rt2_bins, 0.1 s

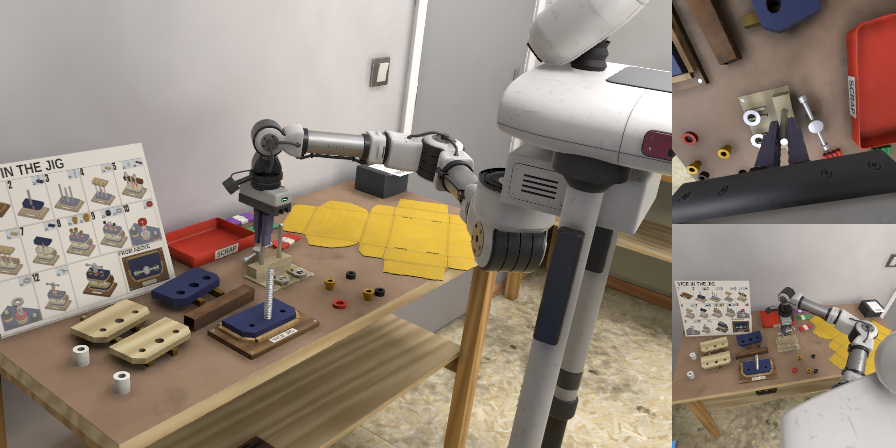R 777 -61 908, 0 0 -100, 98 -17 0, 10. Base. Camera -57 1175 1547, 44 -82 -37, -86 -50 9

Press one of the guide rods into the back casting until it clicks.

0 128 128 134 128 128 128 255 128 128 128
